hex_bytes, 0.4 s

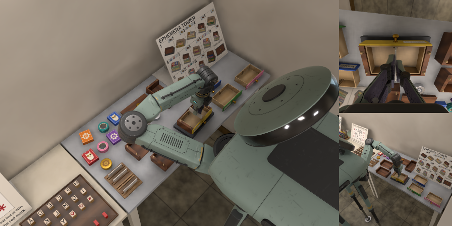R 126 1120 834, -8 99 6, -62 0 -78, 2. Base. Camera 2005, 0 81 59, 100 0 0

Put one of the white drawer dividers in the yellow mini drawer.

7F37FF8768038B0801FF3800800800
